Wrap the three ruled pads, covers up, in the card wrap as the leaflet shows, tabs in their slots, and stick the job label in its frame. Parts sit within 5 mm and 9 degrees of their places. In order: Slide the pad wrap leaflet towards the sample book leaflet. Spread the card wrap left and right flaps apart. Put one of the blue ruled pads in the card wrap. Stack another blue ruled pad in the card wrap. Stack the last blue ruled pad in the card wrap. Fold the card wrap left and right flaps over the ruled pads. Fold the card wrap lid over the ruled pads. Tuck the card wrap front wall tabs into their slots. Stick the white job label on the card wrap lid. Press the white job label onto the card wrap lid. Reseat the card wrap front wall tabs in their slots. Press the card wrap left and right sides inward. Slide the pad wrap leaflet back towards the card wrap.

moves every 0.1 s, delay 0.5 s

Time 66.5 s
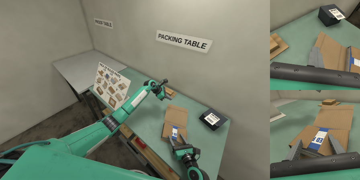C545 R566664310486526596599500514070e562646165 L572644369582557490488500401000e465633309

hold
L491512510500501500540
L484526520500503500540
L485537521500503500540
L491541516500503500540
L496541512500502501540
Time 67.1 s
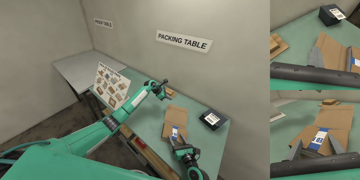C545 R566664310486526596599500514070e562646165 L573644369582557490488500401000e466632309

L498536510500500501536
L501526505
L505516499
L513506495501501500500
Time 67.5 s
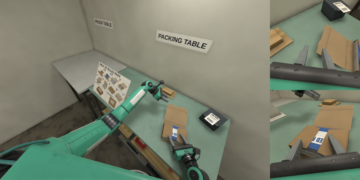C545 R566664310486526596599500514070e562646165 L568654376581557487485500401043e465630311

L518500491500502500500
L511493486498501501500e507502495
L498489483496501501500e494513491
L492486478495501501500
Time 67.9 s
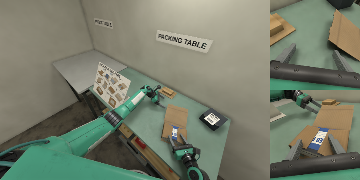C545 R566664310486526596599500514070e562646165 L567670380581557486483499401100e469627313

L490485474494502501500
L492481475495504501500
L494477478496504501500
L493477477496503501500
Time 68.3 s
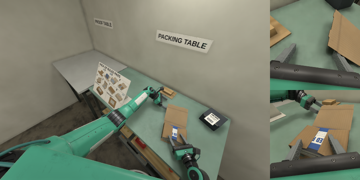C545 R566664310486526596599500514070e561646165 L573671377580558484482498402100e473626312

L492479474496503501500
L490482473496502501500e489512489
L490485471496500501500e489514486
L492489470e488514485
